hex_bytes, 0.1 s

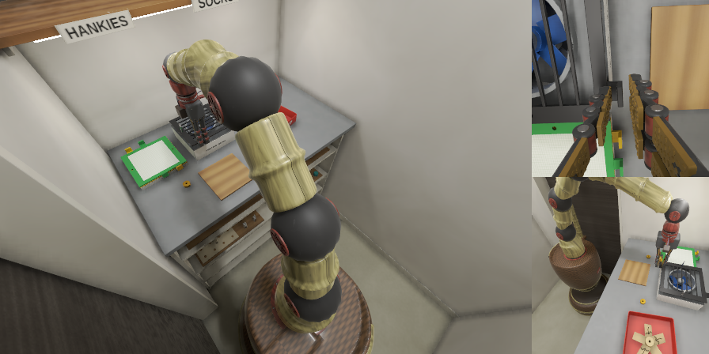R -251 596 630, 0 100 1, 66 1 -76, 20. Base. Camera 1512, 0 80 60, 100 0 0

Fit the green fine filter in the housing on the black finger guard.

7BE8077A4800800800D93800800800
